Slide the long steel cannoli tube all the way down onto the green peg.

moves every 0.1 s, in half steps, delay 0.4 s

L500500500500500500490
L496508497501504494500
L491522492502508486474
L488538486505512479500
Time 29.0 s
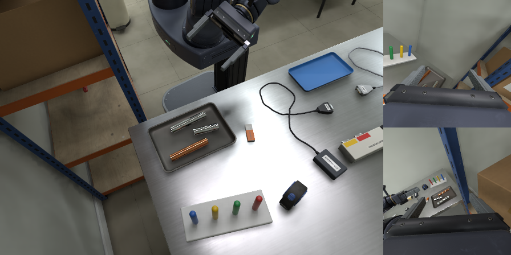C558 R439597427521540411405528491110e442539548 L502619379428525435430466563110e523537452

L484548483508516473481
L484556483507518469500
L484558485507518467482
L488558488507516469500
L489560490507516469476
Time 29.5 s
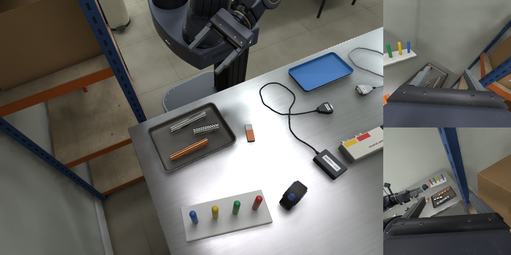C558 R439597427521540411405528491110e442539547 L499626376428538443432474568070e524537446

L489562490507518467500
L489562490507518469500
L493562493507518469500
L495566495509518467500
L496560497507516471500
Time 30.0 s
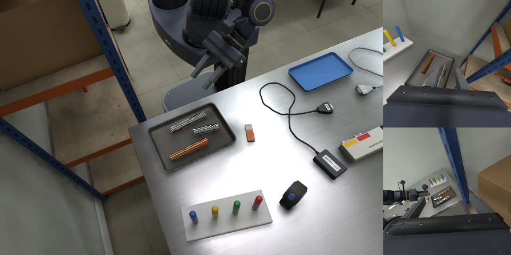C558 R439597427521540411405528491110e442539547 L495643372435563458439488578031e525537432

L496556499506514475500
L498542502505510481500
L500528502502508486500
L500516502502506490500
L500508502
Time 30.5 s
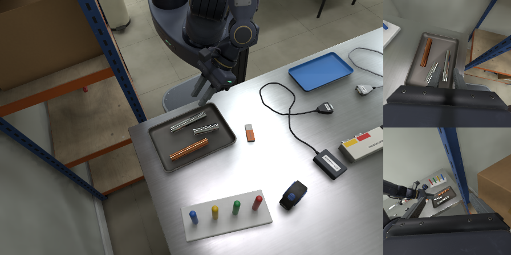C558 R439597427521540411405528491110e442539547 L494660371449582473450498587031e522539416

hold
hold
L502498500
hold
hold
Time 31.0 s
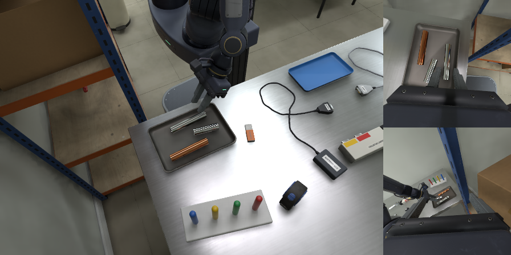C558 R439597426521540411405528491110e442539547 L493665371454586476454500589031e521541411

L502498502
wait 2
L500500500
L494516497
L487536492
L482548489500498498500
L478550488
L479542491498500500500
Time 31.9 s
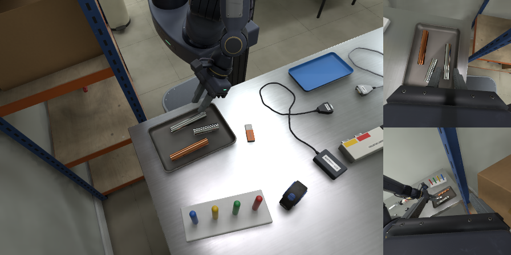C558 R439597427521540411405528491110e442539547 L493666370454586476454500589031e520541409

L485534494
L492522497
L496512499
L500506502
hold
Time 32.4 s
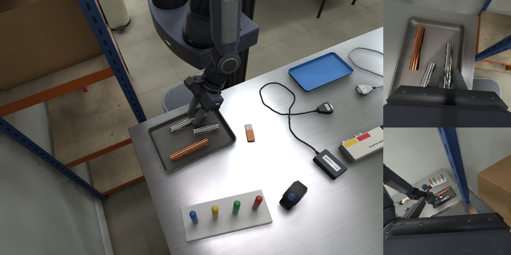C558 R439598426521540411405528491110e442539547 L488678367455586476453500588031e513550391

hold
L500498500500500500469
hold
L500498502
hold
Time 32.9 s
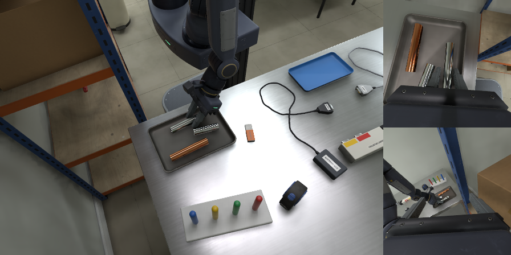C558 R439598426521540411405528491110e442539547 L487680367455586476453500588031e512552388

hold
hold
hold
hold
hold
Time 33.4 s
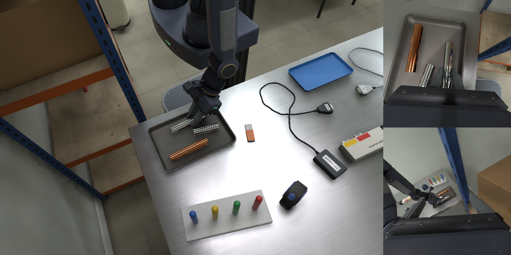C558 R439598426521540411405528491110e442539547 L487680367455586476453500588021e512552388

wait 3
L505474497494506497500
L510450487491514494500
L516442478485522492500
R501498504 L519444469482528489500
L520450461480528489500
L523454457478528488500
L525458455476526486500
L526460452476526486500
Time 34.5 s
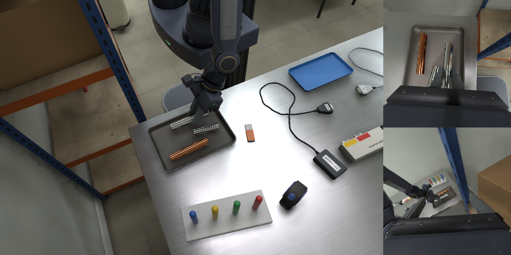C558 R439597427521540411405528491110e442539548 L490671363456586474465510593021e517544402

L526462452476526484500
L526462450474524484500
L526464450474522484500
L529464448475520482500
L528466450475520480500
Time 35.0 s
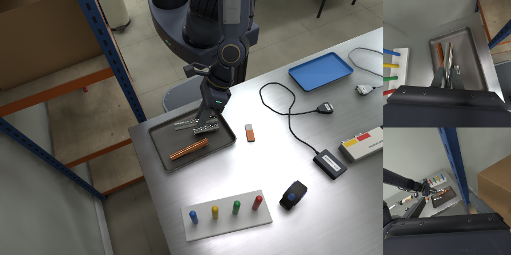C558 R439597427521540411405528491110e442539548 L496659351459585467492533594021e520541410

L526466450475520478500
L526470452475516478500
L524470451475516478500
L526470452476516474500
L524470453478516472500
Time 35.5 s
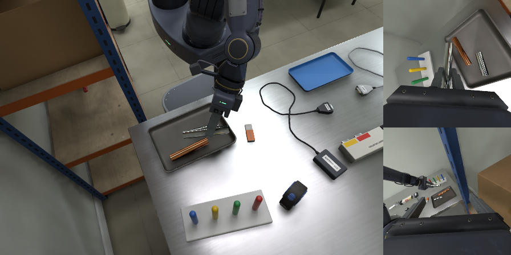C558 R439597427521540411405528491110e442539548 L504650337466583455518553583021e521540412

L521472457478514472500
L521472457478512472500
L519474458480512471500
L517476460483512469500
L517478460483512469500
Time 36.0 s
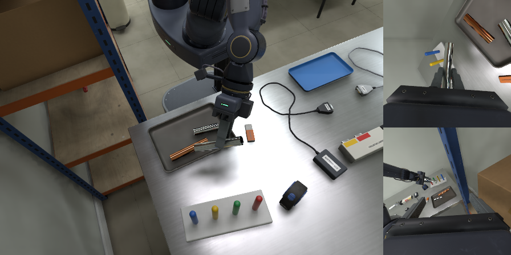C558 R439597427521540411405528491110e442539548 L510642323478578442544561566021e521540412

L514480462483512469500
L514482464483510467500
L510484465485510465500
L510486465487510466500
L507488467489512466500
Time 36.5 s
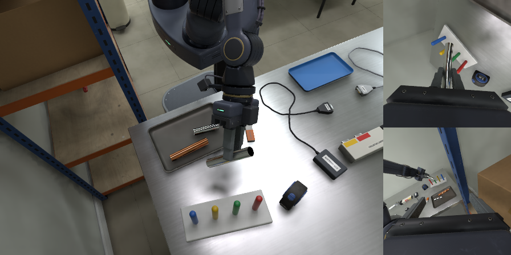C558 R439597427521540411405528491110e442539548 L515636311492572431567555549021e520541409

L505490466489512466500
L505494468489510466500
L505498470489510466500e472512473
L502500474491512466500e470512473
L497504479493510468500e476512474
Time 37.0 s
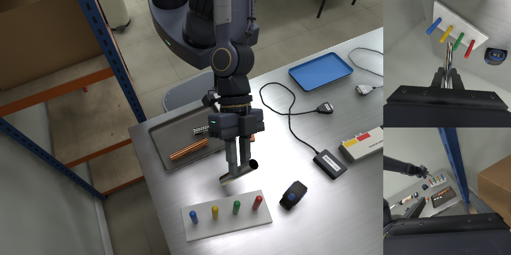C558 R439597427521540411405528491110e442539548 L518633301506563423587535535021e516543403

L498508486494508473500e479512476
L497508493497506481500
L496506497498506488500
L498502502
L499500504498500498500
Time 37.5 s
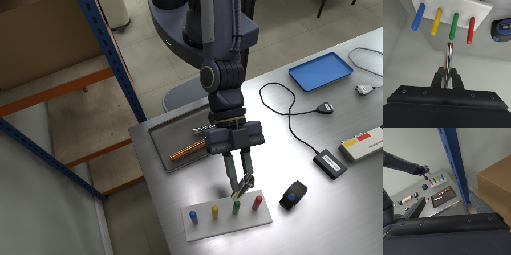C558 R439597427521540411405528491110e442539548 L518634294516554417597508524021e509547396

hold
L502498502500500498500
L502498502
hold
L499500504
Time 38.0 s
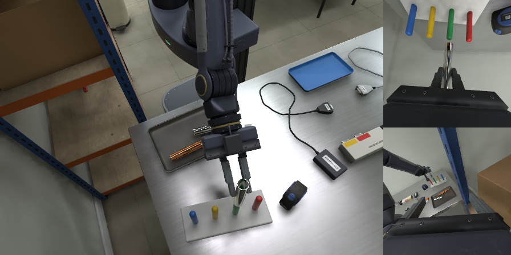C558 R439597427521540411405528491110e442539548 L517636293518551416598500521021e507547395

L499506504
L497512506
L499516504
L501516504
L500518502
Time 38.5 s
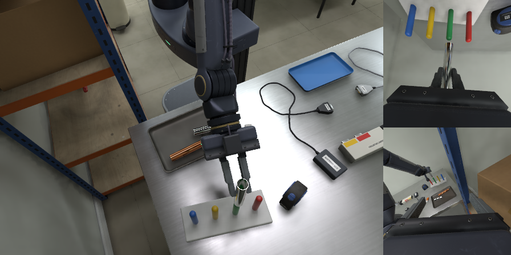C558 R439597427521540411405528491110e442539548 L517637293518551416598500521021e507548394

L500526502500500502500
L500538502
L501548504
L501554504
L502556502
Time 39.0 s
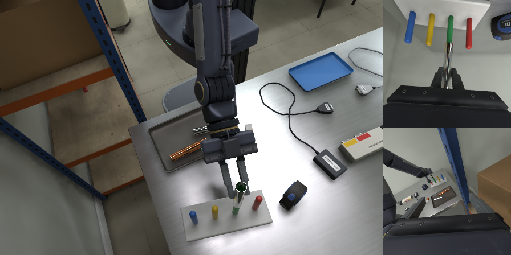C558 R439597427521540411405528491110e442539548 L517643293518551416598500521021e506550390

L500548502
L500538502
L502524502
L502514502
L499508504
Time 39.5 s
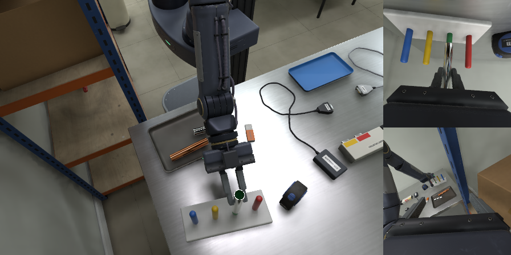C558 R439597426521540411405528491110e442539548 L517657293518551416598500521021e505558381

L499504504
hold
L502500502
hold
hold
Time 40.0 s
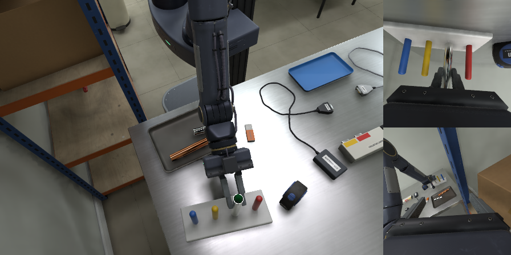C558 R439597426521540411405528491110e442539548 L517662293518551416598500521021e504561378

L502500502500500500519
hold
hold
hold
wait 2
L498490512
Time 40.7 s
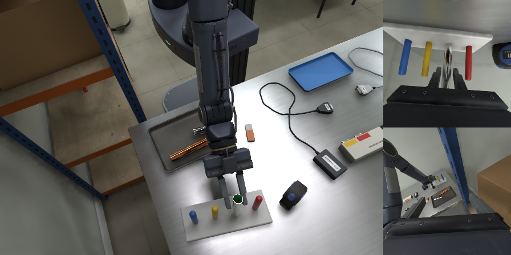C558 R439597426521540411405528491110e442539548 L517662293518551416598500521040e504562377

L496482528
L493464545
L490446563
L486432573
L487424571
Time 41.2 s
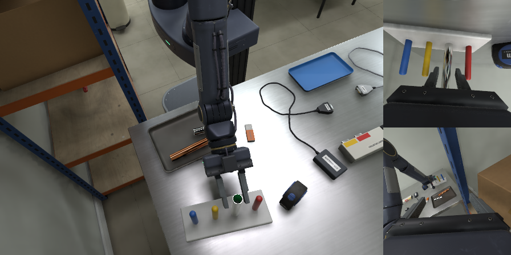C558 R439597426521540411405528491110e442539548 L516660295518551416598500521040e504560379

L488428561
L490438547
L495458530
hold
hold
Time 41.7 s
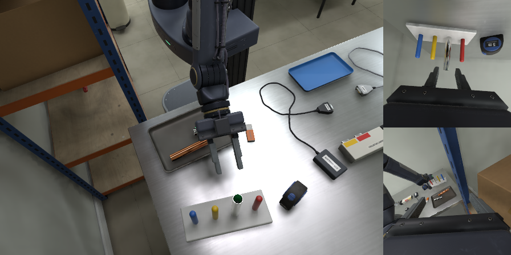C558 R439597427521540411405528491110e442539548 L513643313518551416598501521040e511545400

L500498500
hold
hold
hold
hold
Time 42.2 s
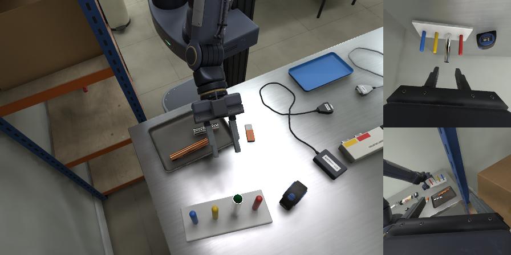C558 R439597427521540411405528491110e442539548 L512638316518551416598500521040e515542406

hold
hold
hold
hold
hold
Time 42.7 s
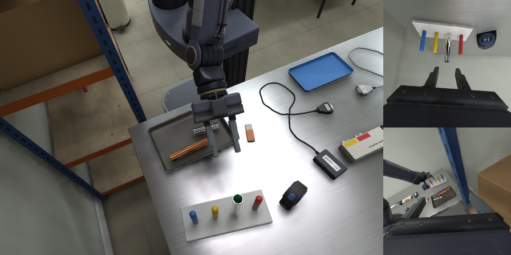C558 R439597427521540411405528491110e442539548 L512638316518551416598500521040e515542406

hold
hold
hold
hold
hold
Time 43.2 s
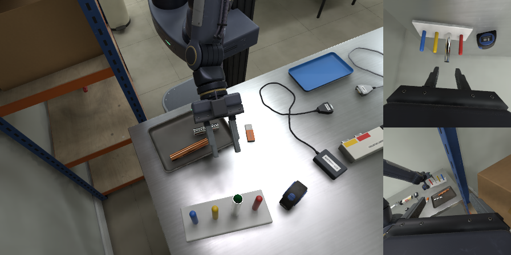C558 R439597427521540411405528491110e442539548 L512638316518551416598500521040e515542406

done
